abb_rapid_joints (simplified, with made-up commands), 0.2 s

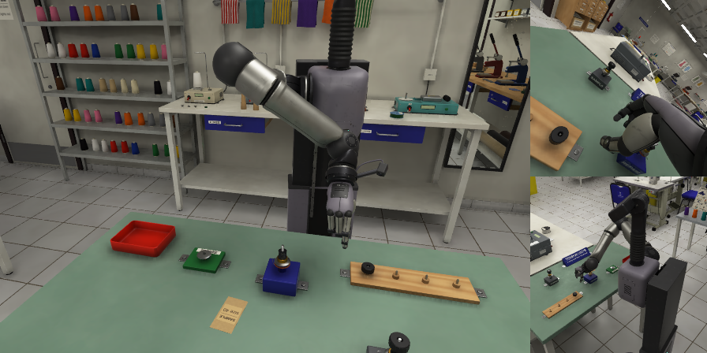R joints 118 26 50 125 49 69 -49, 468 -23 107, 15 10 -98, 95 -29 11, 19, tips 13 17 104, 13 60 105, 5 37 62, -8 34 55. Torso joints 816. Base. Camera 1029 -161 501, -91 -5 -42, -5 100 0
MoveAbsJ [117.6,26.4,50.0,125.4,49.2,69.1,-49.4], v10, fine, tool0;
g_MoveTo 18.9;
Set_thumb [12.7,16.6,104.3];
Set_index [13.1,59.6,105.2];
Set_middle [5.0,36.5,62.4];
Set_ring [-8.4,33.7,55.2];
Set_torso [816.2];
Set_base [0.0,0.0,0.0];

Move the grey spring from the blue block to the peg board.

MoveAbsJ [117.4,27.6,50.5,126.1,51.2,76.4,-39.3], v100, fine, tool0;
g_MoveTo 14.5;
Set_thumb [12.7,20.6,104.3];
Set_index [13.1,56.6,105.2];
Set_middle [5.0,36.5,61.7];
Set_ring [-8.4,33.8,54.7];
Set_base [0.0,-0.1,0.0];
